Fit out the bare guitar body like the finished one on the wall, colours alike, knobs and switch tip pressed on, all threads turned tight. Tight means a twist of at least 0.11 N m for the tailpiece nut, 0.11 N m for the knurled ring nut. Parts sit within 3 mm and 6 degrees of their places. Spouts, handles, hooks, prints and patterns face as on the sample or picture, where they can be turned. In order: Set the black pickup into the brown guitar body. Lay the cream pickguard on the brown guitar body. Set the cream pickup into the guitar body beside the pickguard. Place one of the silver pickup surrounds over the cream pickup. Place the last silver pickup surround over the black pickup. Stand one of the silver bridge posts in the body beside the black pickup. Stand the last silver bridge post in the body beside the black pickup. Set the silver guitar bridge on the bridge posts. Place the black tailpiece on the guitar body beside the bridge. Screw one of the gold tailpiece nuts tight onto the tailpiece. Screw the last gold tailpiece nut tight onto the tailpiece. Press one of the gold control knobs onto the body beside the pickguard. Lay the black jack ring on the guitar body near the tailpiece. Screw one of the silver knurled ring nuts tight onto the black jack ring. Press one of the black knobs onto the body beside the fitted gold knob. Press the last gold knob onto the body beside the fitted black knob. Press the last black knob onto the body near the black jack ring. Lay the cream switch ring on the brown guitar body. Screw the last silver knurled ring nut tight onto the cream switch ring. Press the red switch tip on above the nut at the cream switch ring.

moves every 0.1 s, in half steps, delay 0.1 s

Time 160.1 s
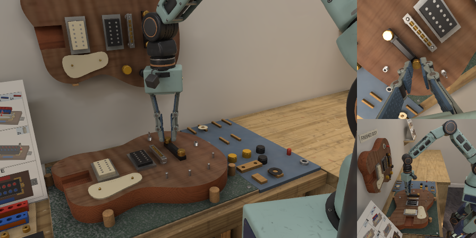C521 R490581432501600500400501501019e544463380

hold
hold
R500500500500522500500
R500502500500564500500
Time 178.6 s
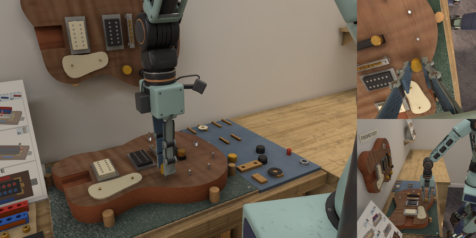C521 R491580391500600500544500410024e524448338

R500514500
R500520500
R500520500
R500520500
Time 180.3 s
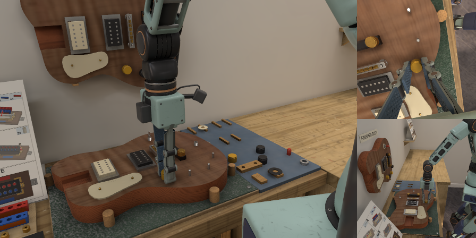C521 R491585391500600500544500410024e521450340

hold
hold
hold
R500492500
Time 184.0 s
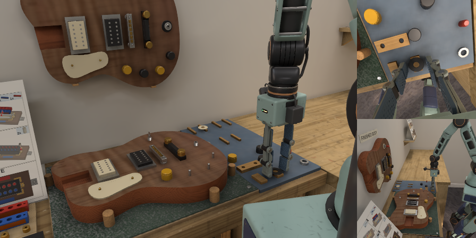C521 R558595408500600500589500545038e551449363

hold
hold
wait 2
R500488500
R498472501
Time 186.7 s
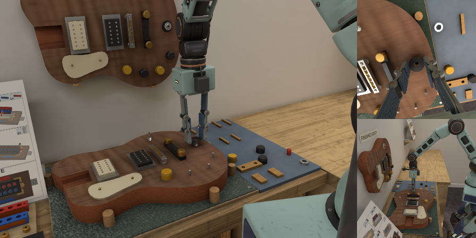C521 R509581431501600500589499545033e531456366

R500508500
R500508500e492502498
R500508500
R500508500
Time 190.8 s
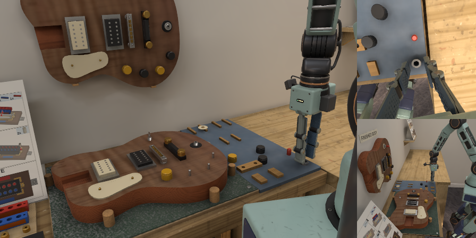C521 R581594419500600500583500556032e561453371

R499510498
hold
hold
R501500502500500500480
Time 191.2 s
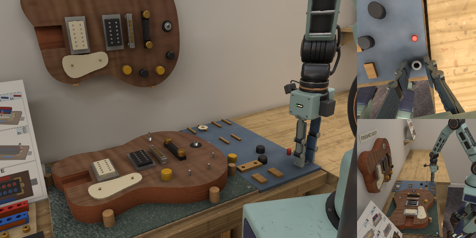C521 R580596419500600500583500556032e561454373

hold
hold
hold
hold
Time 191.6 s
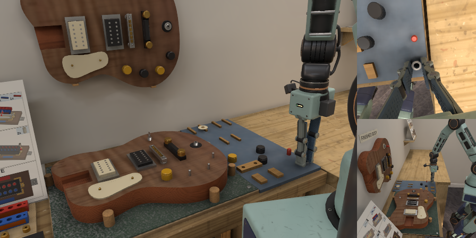C521 R581596419500600500583500556021e562454373

hold
hold
hold
R500484500
R499466498500496500500
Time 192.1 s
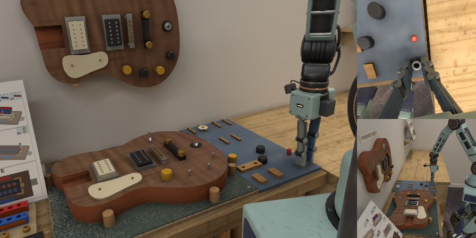C521 R581596419500600499583500556020e562454373

R493444500500472500500
R484428501500446500500
R467430505500432500500
R446440510500424500500
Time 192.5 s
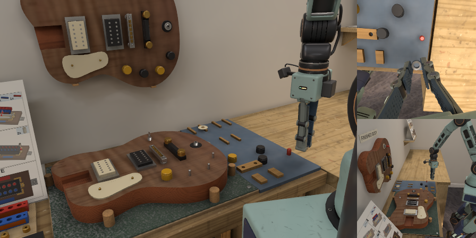C521 R578583419500600500564500577020e562448364

R422462514499422498500
R407480517500424500500
R396492517498424501500
R393498517498426501500
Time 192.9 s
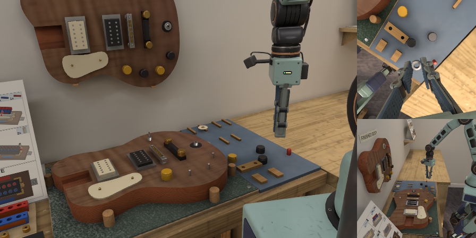C521 R560575423501600500511500599020e560445358

R393502517500426500500
R393500517501426502500
R393500517501432502500e470514520
R391500518501436502500e465518524
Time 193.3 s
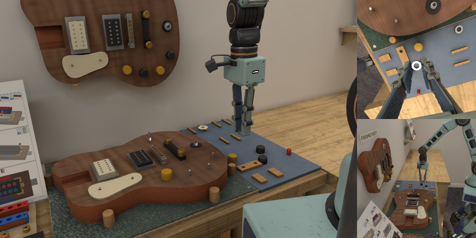C521 R537575426501600500456501590020e555447362

R393504517501440502500
R400506517501440502500
R420508513501438502500
R448512509500442500500
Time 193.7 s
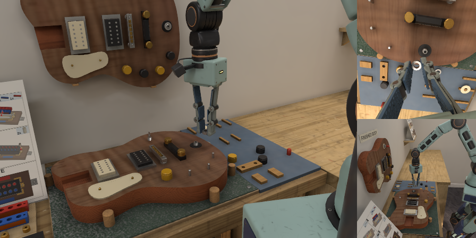C521 R514576430501600500419501559020e547452367

R475514505501462502500
R492514503499480503500
R500514500
R503514501
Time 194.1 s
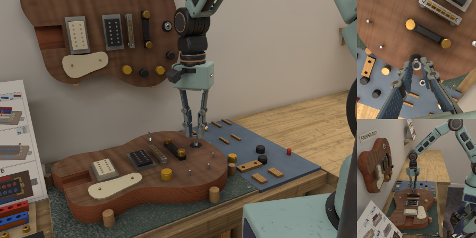C521 R509579431500600500407500536020e546455372

R502510499
hold
hold
hold
R500502500
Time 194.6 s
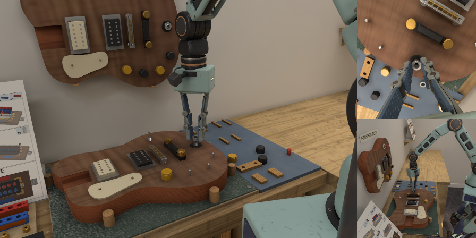C521 R510581431500600500407500537020e546456373

R500506500
R500508500
R500508500502500499500
R500508500
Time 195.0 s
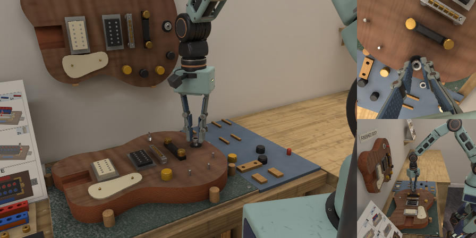C521 R510582431500600500407500537020e546456373

R500508500
R500508500
R500508500
hold
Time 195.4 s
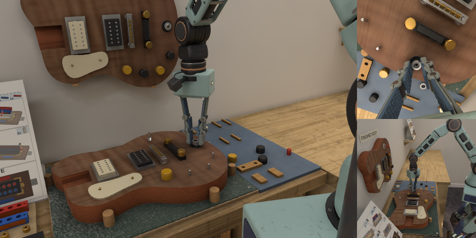C521 R510584431501600501407500537020e545457374

R500502500
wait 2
R500502500500542500500
R500502500498586501500
R500502500500602500500
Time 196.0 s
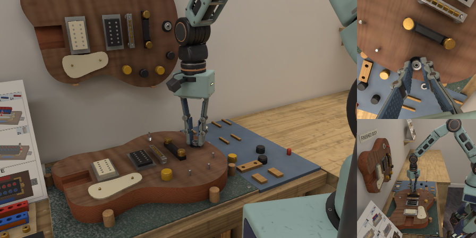C521 R509584431501600501412500548020e544457374

R500502500500604500500
R500502500500604500500e465500485
R500502500500604500500
R500502500500606500500
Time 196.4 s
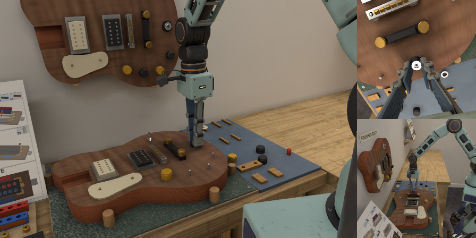C521 R509584431500600500470500596020e538457371

R500502500500604500500
R500502500500602500500
R500502500500602500500
R500502500500602500500
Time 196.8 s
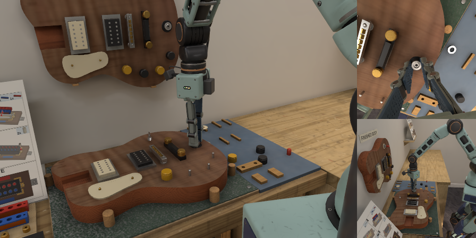C521 R509584431501600500547499588020e532457368

R500502500500602500500e465508485
R500502500500604500500
R500502500500604500500
R500502500501602502500
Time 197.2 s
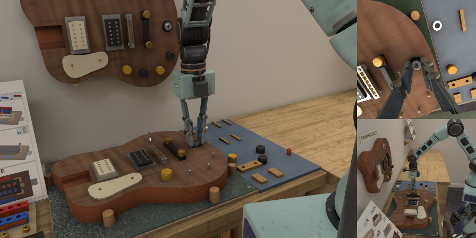C521 R509584431501600500596499529020e525459365

R500502500501602502500
R500502500500602500500
R500502500500602500500
R500502500500604500500e463518484
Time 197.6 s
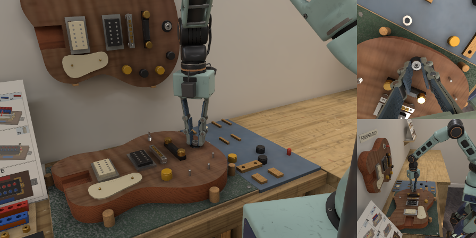C521 R509584431501600500589500454020e519460362

R500502500500602500500
R500502500500602500500
R500502500500602500500
R500502500500602500500
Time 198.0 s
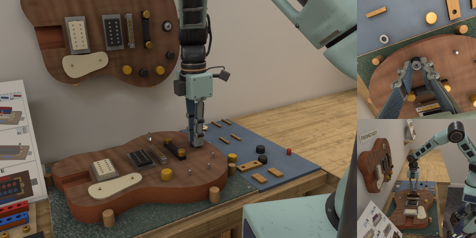C521 R509584431500600500530500405020e512464359

R500502500500602500500e463524484
R500502500500602500500
R500502500502594499500
R500502500502560499500
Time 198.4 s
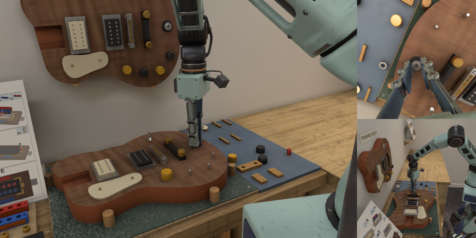C521 R509584431500600500454500411019e505469356

hold
hold
R500502500500500500500
R500502500500500500510
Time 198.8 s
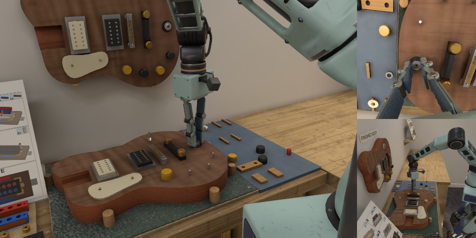C521 R509584431501600500433501426019e503470355

R500502500500500500508
hold
hold
R500498500500492500500
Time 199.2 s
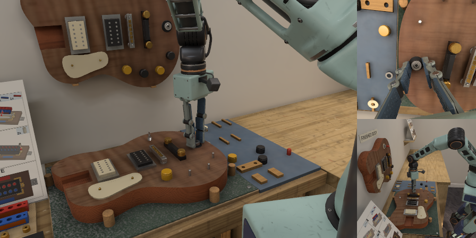C521 R509584431501600500432501426028e503470355

R500498500500456500500
R500498500500418500500
R501498502499402498500
R500498500499398498500e528482513
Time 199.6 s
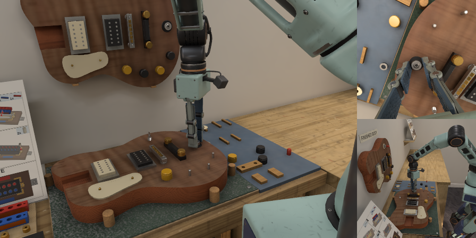C521 R509584431501600500468500405028e506468356

R498500501500398500500
R499500498500396500500
R500500500500396500500
R500500500500398500500
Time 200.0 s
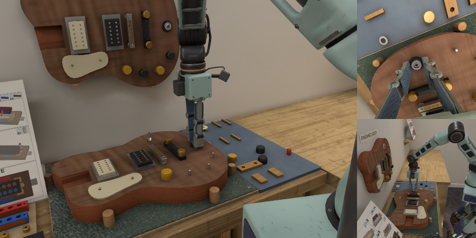C521 R509584431501600500544500410028e512464359

R501500502500398500500
R500498500499398498500e525490512
R500498500500396500500
R500500500500396500500
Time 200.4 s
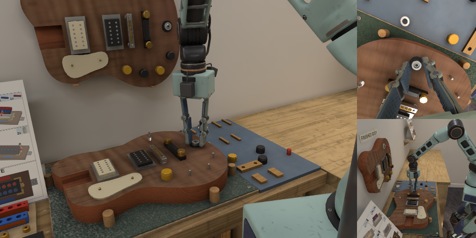C521 R509584431501600501595499467028e519460362

R502500499499400498500
R500500500499398498500
R500500500500398500500
R500500500500398500500e525494512
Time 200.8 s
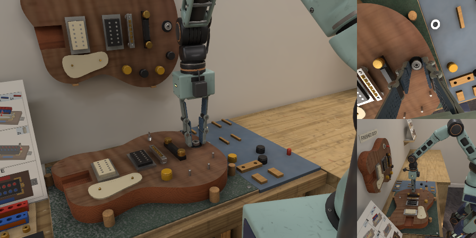C521 R509584431501600500591499542028e526458365

R500500500500396500500
R498500501500398500500
R500500500499396498500
R500500500499398498500
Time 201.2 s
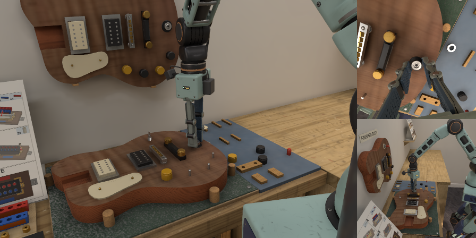C521 R509584431501600501534499594028e532457368

R500500500500400500500
R500500500500400500500e522498511
R502500499500398500500
R499502498500398500500
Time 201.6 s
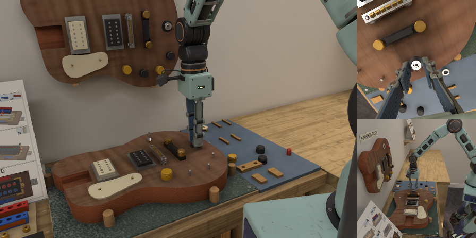C521 R509584431501600501459500591028e538457371

R500502500500398500500
R500500500499396498500
R500500500499398498500
R500500500500406500500e521504510
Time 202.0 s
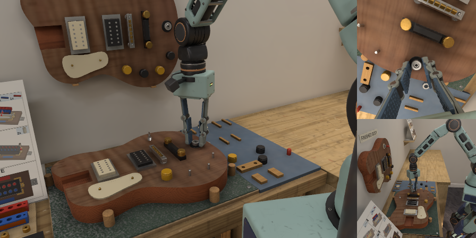C521 R509584431501600500407501536028e544457374

R500500500500442500500
R500498500500480500500
hold
R501500502500500500484
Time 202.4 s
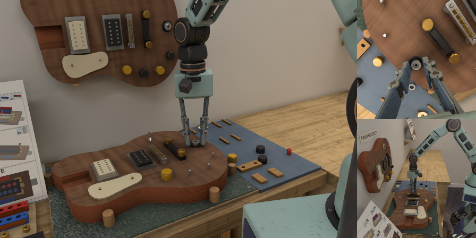C521 R509584431501600500400501501028e547458375

hold
hold
hold
hold
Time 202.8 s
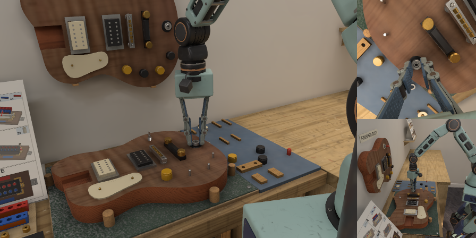C521 R510584431501600500400501500020e547458375

hold
R499500498500508500500
R499500498500544500500
R499500498501582502500
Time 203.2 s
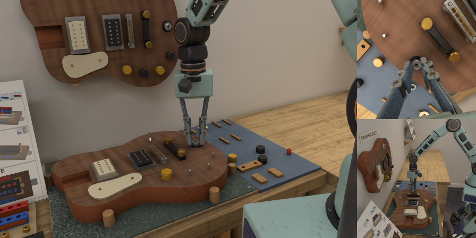C521 R510584431501600500400501507019e547458375

R499500498501598502500
R499500498500600500500
R499500498498602501500
R499500498499602503500
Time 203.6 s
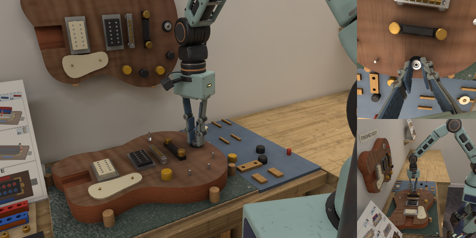C521 R510584431501600500431500573019e542457373

R499500498500602500500e467500484
R497500499500604500500
R497500499500604500500
R497500499500600500500
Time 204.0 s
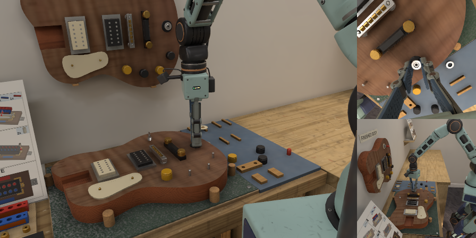C521 R510584431501600500502500600019e536457370

R498500501500602500500
R498502501500602500500
R498502501501602502500
R498502501501602502500e467506484
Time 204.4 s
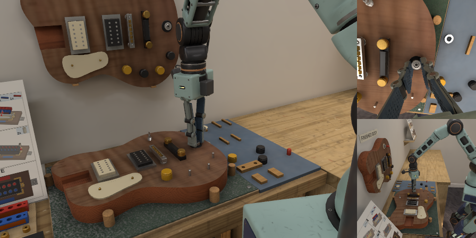C521 R510584431501600500572499570019e530458367

R498500501500602500500
R498500501500604500500
R498500501500602500500
R499500503500602500500
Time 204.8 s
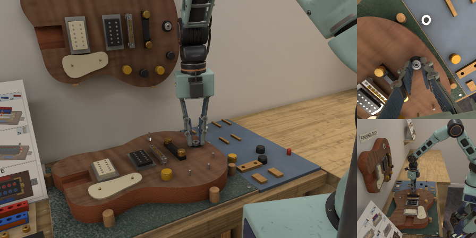C521 R509584431501600500600499499019e524459364

R499500503500600500500
R501502502502602499500
R501502502502604499500e463514481
R501502502502602499500
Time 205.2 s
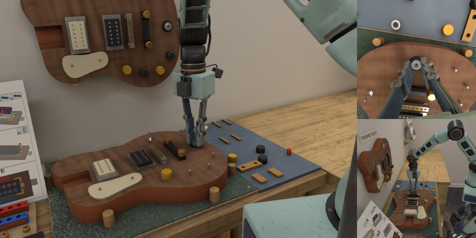C521 R509584431501600500571499430019e517461361

R501500502502604499500
R501500502500604500500
R500500500501602502500e464520483
R500500500502602499500
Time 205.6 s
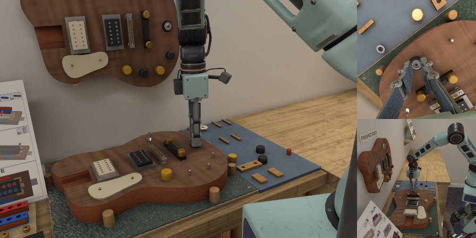C521 R509584431500600500500500400019e510465358

R500502500502602499500
R500500500502596499500
R500500500500558500500
R500500500500520500500
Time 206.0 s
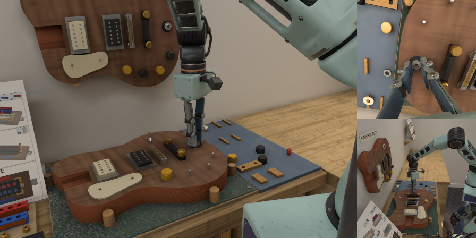C521 R509584431500600500435500424019e503470355

hold
hold
R500500500500498500510
R500500500500498500508
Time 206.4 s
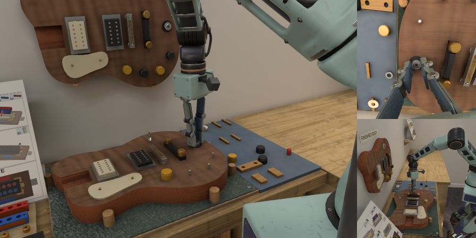C521 R509584431500600500432500427019e502470355

hold
hold
R502500499500494500500
R502500499500458500500
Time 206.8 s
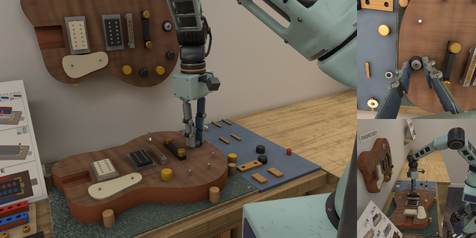C521 R509584431500600500433500426028e502470355

R500500500499418498500
R500500500500400500500
R500500500500396500500
R500500500500396500500e528482510
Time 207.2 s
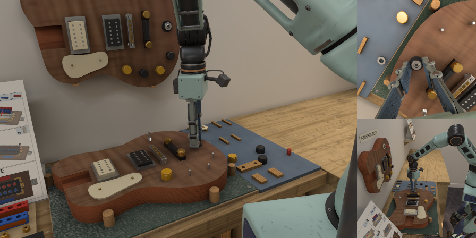C521 R509584431500600500487500401028e507467357

R498500501500400500500
R500500500500398500500
R500498500500398500500
R500500500500398500500
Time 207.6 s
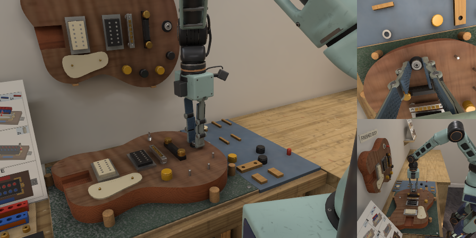C521 R509584431500600500561500421028e514463360

R500500500499400498500
R500500500499398498500
R500500500500398500500e527490511
R502500499500396500500
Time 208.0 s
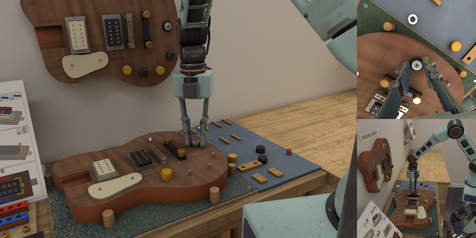C521 R509584431501600500599499485028e521460363

R500500500500398500500
R500498500500398500500
R500500500500398500500
R500500500500398500500
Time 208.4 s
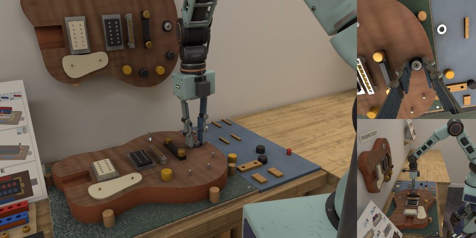C521 R509584431501600501580499559028e528458366

R500500500499398498500
R500500500499398498500e521498513
R500500500500398500500
R500500500500400500500
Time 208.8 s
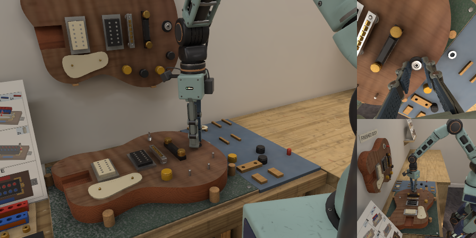C521 R509584431501600500516500599028e533457369

R502500499500398500500
R500500500500400500500
R500500500500398500500
R500500500500398500500e522502511
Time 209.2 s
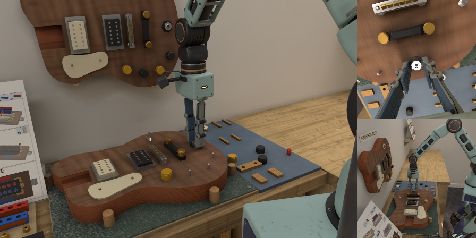C521 R509584431501600501442500581028e540457372

R500502500500398500500
R500502500499398498500
R500500500499404498500
R500498500500442500500
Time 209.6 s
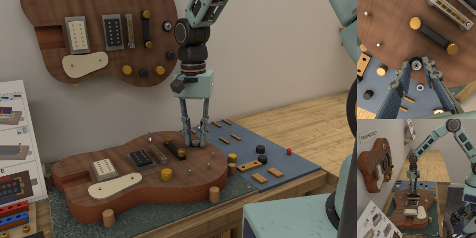C521 R509585431501600500402501518028e545457375

R500500500501480502500
R500500500
R500500500500500500484
hold
